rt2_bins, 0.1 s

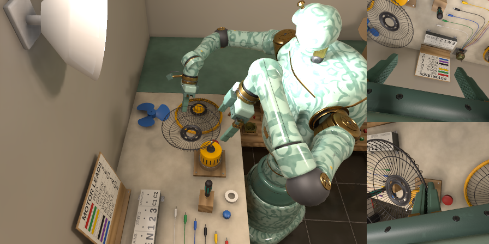R 494 -121 1053, 21 39 -89, 10 -92 -38, 2. L 395 194 1306, 42 -4 -91, 12 99 1, 110. Base. Camera 552 761 1964, -4 -66 -75, -100 8 -2

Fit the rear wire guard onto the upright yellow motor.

0 114 132 128 128 128 136 255 128 128 128 128 128 128 0 128 128 128
